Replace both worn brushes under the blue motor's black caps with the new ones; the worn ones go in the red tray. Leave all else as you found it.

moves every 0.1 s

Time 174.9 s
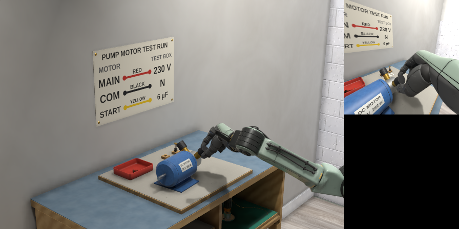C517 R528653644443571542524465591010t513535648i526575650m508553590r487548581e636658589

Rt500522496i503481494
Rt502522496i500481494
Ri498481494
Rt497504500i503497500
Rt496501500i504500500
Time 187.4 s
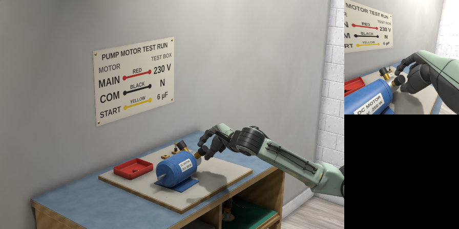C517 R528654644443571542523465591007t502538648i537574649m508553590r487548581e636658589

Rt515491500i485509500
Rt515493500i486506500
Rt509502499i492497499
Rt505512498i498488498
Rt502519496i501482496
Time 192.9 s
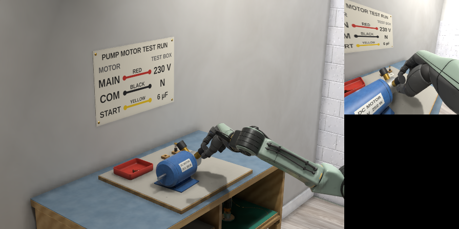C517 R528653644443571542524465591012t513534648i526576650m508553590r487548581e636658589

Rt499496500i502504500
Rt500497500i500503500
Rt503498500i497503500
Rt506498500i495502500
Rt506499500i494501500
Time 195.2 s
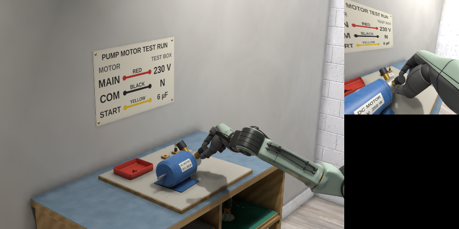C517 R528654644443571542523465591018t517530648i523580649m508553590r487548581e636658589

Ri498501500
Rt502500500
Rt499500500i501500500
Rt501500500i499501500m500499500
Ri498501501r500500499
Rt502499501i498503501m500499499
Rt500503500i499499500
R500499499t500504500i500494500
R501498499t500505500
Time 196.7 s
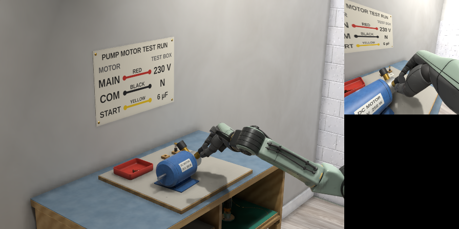C517 R528653644443571542522464591012t519534649i521576650m508552586r487548576e636658589

R500499500516481488500t501514497i502487497m500500496r500500497
R500499499521474485500t501513497m500500496r500500497
R500499500522472484500m500500496r500500497
R500499500520474485500m500500496r500501497
R500499500517478488500i502487496m500500496r500501497
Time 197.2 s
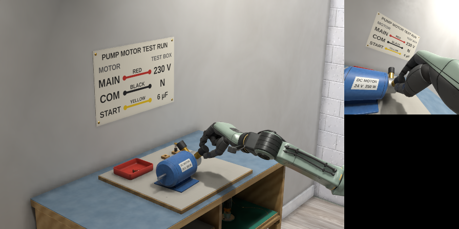C517 R528653644444572542468435569011t520534649i521576651m508553579r487549572e653660588

R500500500515481490500
R500499500513483491500m500501498r500501497
R500499500511485492500
R500499500510487493500
R500499499510488493500m500501499r500502499
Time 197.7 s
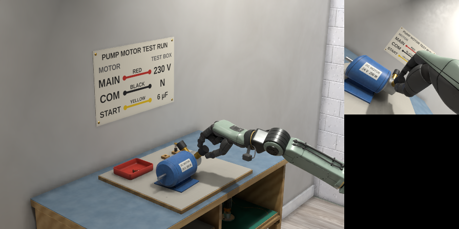C517 R528653644443571542441430540012t520534649i521576650m508554577r487550568e659660586

R500500499510488493500
R500500500509488493500
R500499500509488493500
R500499500510488493500
R500499500510488493500
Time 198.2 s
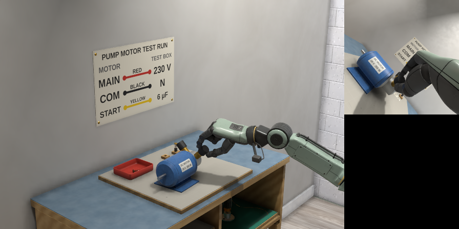C517 R528653644443571542428433515012t520534649i521576650m508554576r487552567e658660585

R500499500509488492500
R500500500510486492500
R500500500512485491500
R500499499512485491500
R500500499513483489500
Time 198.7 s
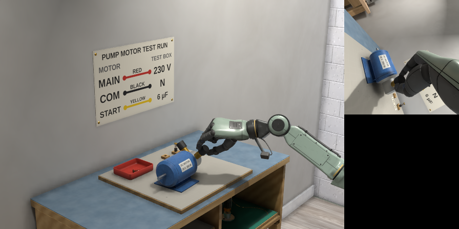C517 R528653644443570543418447478012t520534649i521576650m508554576r487552567e653660587

R499500500516479487500
R499500500516479487500
R500500500509488492500
hold
hold
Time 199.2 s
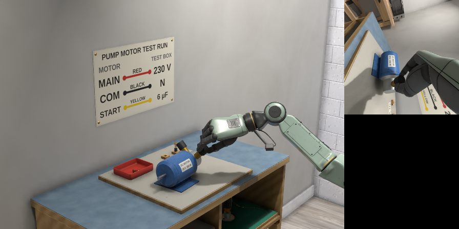C517 R528652643443571542420465451012t520534649i521576650m508554576r487552567e645659593

R500500500500500500500
R501499500
R501498499
R502497498
R502498498
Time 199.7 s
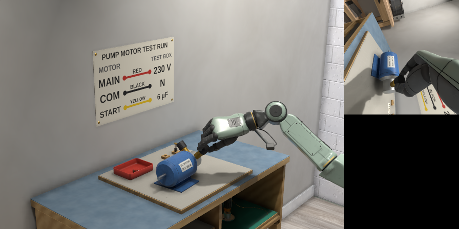C517 R529651643443570542420465451012t520534649i521576650m508554576r487552567e646659593

hold
R501500500
hold
hold
R509488500497502498500
R517479503493505496500t500511497i502490497
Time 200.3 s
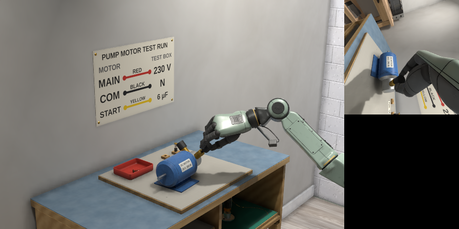C517 R530650643444572542419465453012t520534649i521576650m508554576r487552567e645659593

R513483512488510492500t499510497
R505493521484514489500i501491498
R500498527483517489500t500509498
R499501529483519489500i501491498
R499503527484520490500
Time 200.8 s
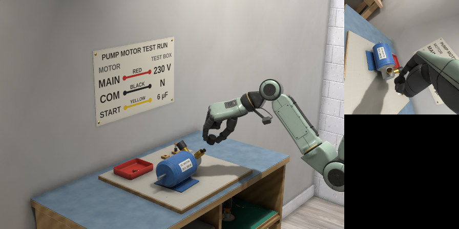C517 R535646654469590530405472485013t519534648i521577650m508554576r487552567e632656604

R498505525485520492500i501491498
R496510522485521493500
R495514521486522493500t501508499
R493517518488523494500
R492519515489524494500
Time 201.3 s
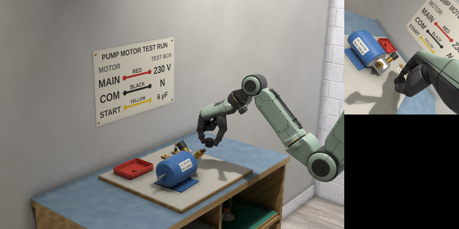C517 R533654666493599510407490535013t519534649i521577651m508554576r487552567e622652612

R493522512490524495500i501492498
R494523511492523496500
R495529508496514497500
R497534505499505499500
R499531502
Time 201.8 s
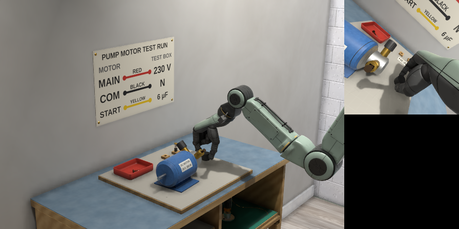C517 R530670670501600500420501560013t519534649i521577651m508554576r487552567e619651612

R500522500
R501511499
R500503500
hold
R500500500
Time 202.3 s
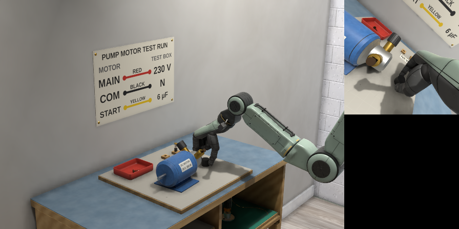C517 R530674670500600500420500559013t519534649i521577651m508554576r487552567e621652610

Rt502506498i501494498
Rt500502500i500498500
Rt499500500i500501500
Rt499499500
Rt500499500
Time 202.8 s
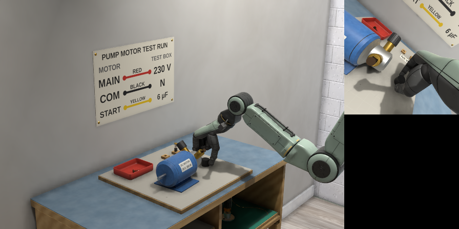C517 R530674670500600500420500559015t519532649i520578651m508554576r487552567e621652610

Rt500499500i500501500
Rt500497500i499503500
Rt500494500i499507500m500498503r500498503
Rt500496500m500499504r500499506
Ri500503499m500500507r500499506
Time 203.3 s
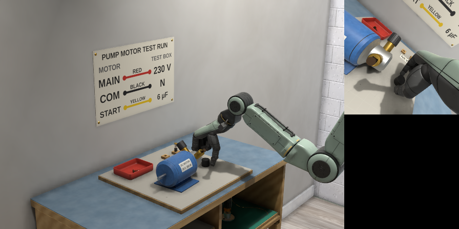C517 R530674670500600500420500559023t518527649i520585651m508553579r487550572e621652610

Rt501501499m500500507r500499507
Rt501501500i500499500m499500507r500499506
R500498500m499500503r500498505
R500485500m500500503
R500472500
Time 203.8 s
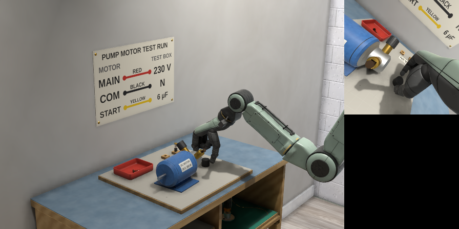C517 R530671670500600500420500559022t519528649i520585650m508553587r487548580e620652611

R500466500m500500503
R500469500
R500480500
hold
hold
hold
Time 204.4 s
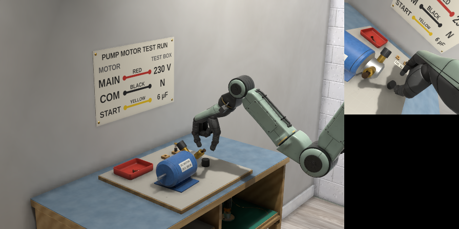C517 R531659670500600500420500559021t519528649i520585650m508553589r487548580e616649614

Rt500499500i500502500m500500501
Rt500490502i501512502m499501512
Rt500476502i503525502m498515539
Rt500466499i507532499m499550555
Rt500470496i505524497m499566543
Ri507515497m502549518
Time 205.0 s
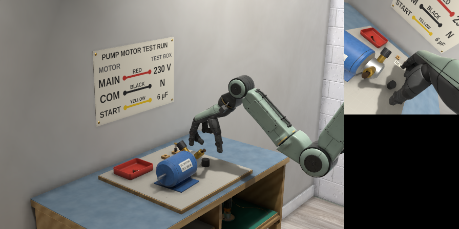C517 R531659670500600500420500559082t519499650i525615651m506584642r487548580e616649614

Rm502528502
hold
hold
R507485490506502507500t500508502i501497501m500496500
R515470480513505513500t500512502i501494501m500491500
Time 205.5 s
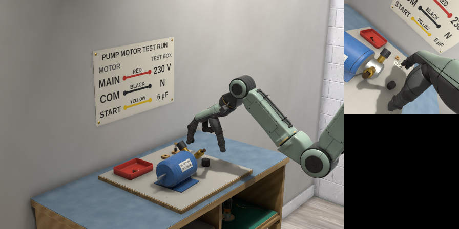C517 R531657669496600504420495560115t519489648i530625649m508624650r487548580e618651612

R518467471516506516500t500513501i500491501m500489500
R515472465516506518500t500511500i500491500m500489500
R511481462516504518500t500509500i500490500m500489500
R507490460515501517500t500510500i500490500m500489500
R504495460513498517500t500510500i500490500m500489500
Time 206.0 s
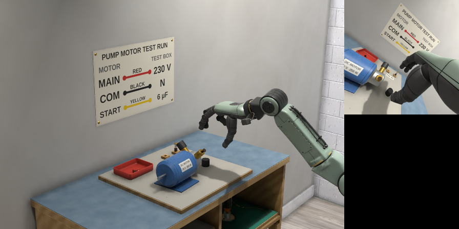C517 R537643652466588533434453559080t519508649i531608650m508606650r487548580e642659592

R503498465512494517500t500510500i500490500m500490500
R501501471512491516500t500509500i500490500m500490500
R495509481509492512500t500509500i500490500m500489500
R486519494t500508500i500490500m500489500
R484520502t500509500i500490500m500489500
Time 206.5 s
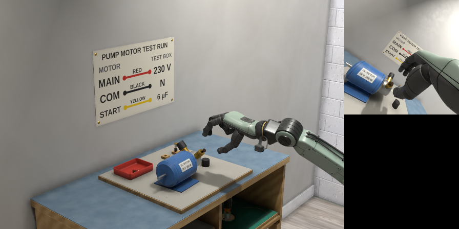C517 R535645640444571542443430542049t519522649i531592650m508588650r487548580e663659585

R490511502t500509500i500489500m500490500
Rt500510500i500493500m500495500
Rt500504500i500493500m500496500
R501499500501500500500i500498500m500499500
R500500500t501503499i500496499m500496499r500501499
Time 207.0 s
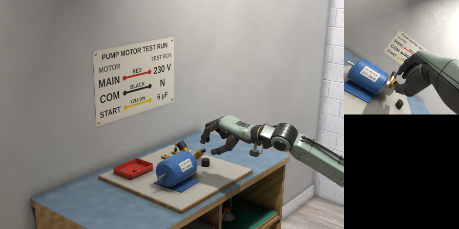C517 R532648640443571542443429542028t519532649i531580651m508579650r487548580e662659585

Rt500502500m500499500r500501500
Ri500499500
R498503502r500500501
R494509505499500501500
R491512508
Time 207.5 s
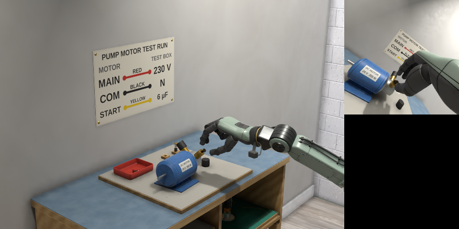C517 R532649641443571542443429542025t519534649i531578650m508577650r487549580e661659585

R491512508
R493508505
R497504502
hold
hold
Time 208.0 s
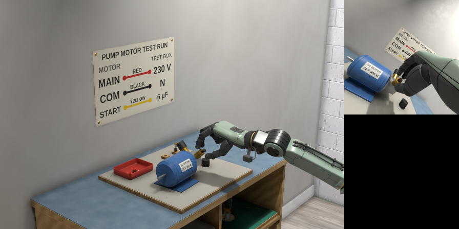C517 R528654644443571542443429542025t519534649i531578650m508577650r487549580e659659586

hold
Rt500505500i500495500m500496500
Rt500506500i500494500m500495500
Rt500506500i500494500m500495500
Rt500506500i500494500m500495500
Rt500506500i500494500m500495500
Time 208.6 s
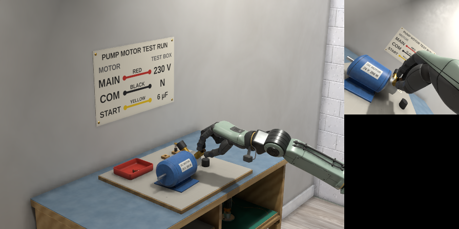C517 R528653644443571542443429542009t519542649i531570651m508571650r487549580e659659586

Rt500506500i500493500m500494500
Rt500506499i500493499m500500499
Rt500504499i500498499m500497499r500500499
Rt500504498i499500499m500497498r500500497
Rr500500496
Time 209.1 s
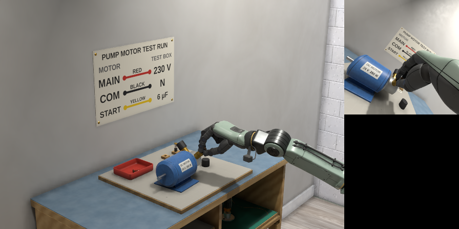C517 R528653644443571542443429542001t520547649i530564650m508570651r487549578e659659586

R501498498r500500496
R505494496r500500497
R509483491r500501498
R514469485498500499500r500501498
R505464487494500498500
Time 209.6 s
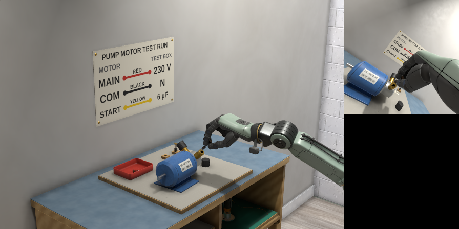C517 R533644639443572540443431544000t520548648i530565649m508567649r487550573e661659586

R484470496490500496500
R467476504488499495500
R461482508486498495500
R460486509486498495500
R459490512486498495500
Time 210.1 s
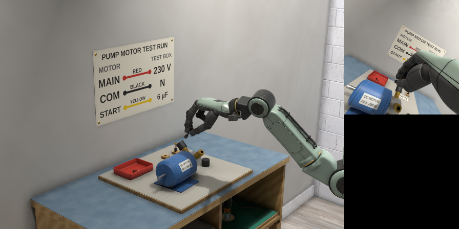C517 R514634640450584520436449557000t520548648i530565649m508567649r487550573e632657594

R454498516485498495500
R450505519484498495500
R449509521483498496500
R452511520484498496500
R456513517485498496500
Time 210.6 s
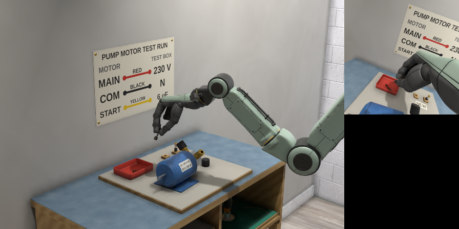C517 R490637648458591494430472565000t520548648i530565649m508567649r487550573e603645608

R458516514485499497500
R463523510485499497500
R467529507486498497500
R472534504488498498500
R477540502490498499500
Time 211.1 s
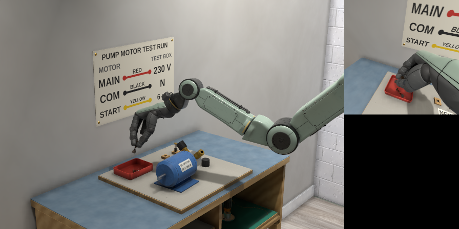C517 R470652651467588466425498566000t520548648i530565649m508567649r487550573e589632618

R486540501494499500500
R494533501498500500500
R500522500
R501510500
R501503500
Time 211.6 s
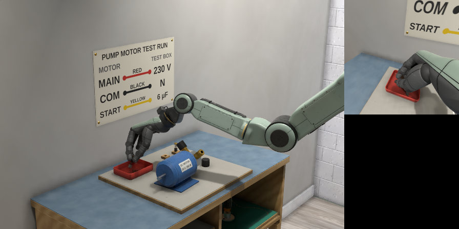C517 R467664651468587462424500565000t520548648i530565649m508567649r487550573e588630619

hold
hold
hold
R500506500
R501511502
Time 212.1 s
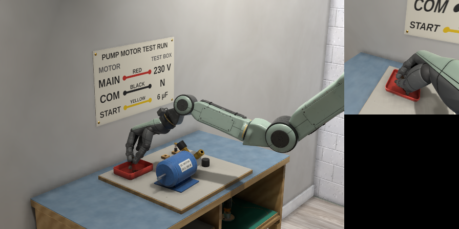C517 R467666651468587462424500565000t520548648i530565649m508567649r487550573e588630619

R504510505
R507506509
R509503511
R509502510
R506502506
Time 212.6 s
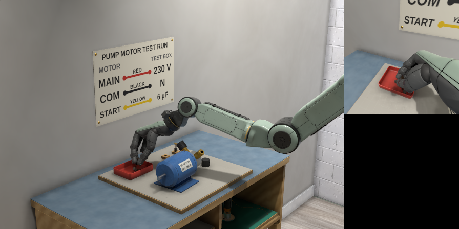C517 R471668656467587462424500566000t520548648i530565649m508567649r487550573e590632621

hold
hold
hold
Rt500499500i500501500r500500501
Rt500495500i501505500m500504500r500499503
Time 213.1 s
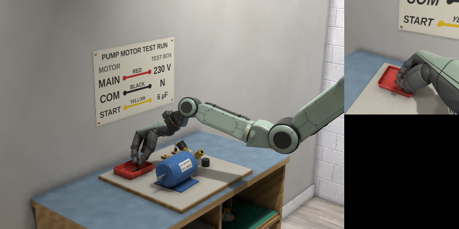C517 R471669656467587462424500566000t520548648i530565649m508567649r487550574e591632621

Rt500489501i501510501m500508501r500499505
Rt500489501i500510501m500509501r500499505
hold
Rr500500502
hold
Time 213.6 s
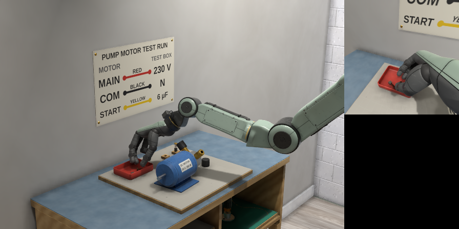C517 R471669656467587462424500566021t519536649i530576650m508577650r487549580e591632621

hold
R503492503
R507478509
R507475510
R504487505
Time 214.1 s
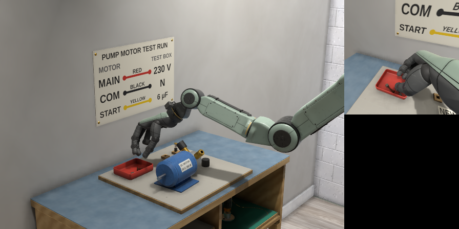C517 R473661659467587462425500566021t520536649i530576650m508577650r487549580e591632622

R501498501
hold
hold
Rt500498500i500503500m500499499
Rt499488502i499515502m499491493
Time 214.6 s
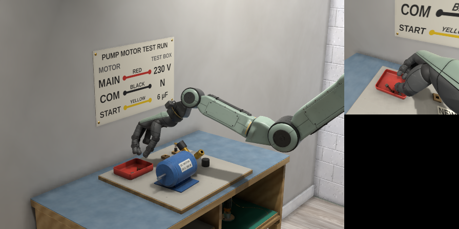C517 R474661659467587462424500566023t519535649i530578651m508576649r487549580e591631623

Rt500471503i497532503m499478472
Rt500461500i493538499m500479456
Rt501465496i494531495m501490455
Ri493516495m501497474
Rt500490498m500498490
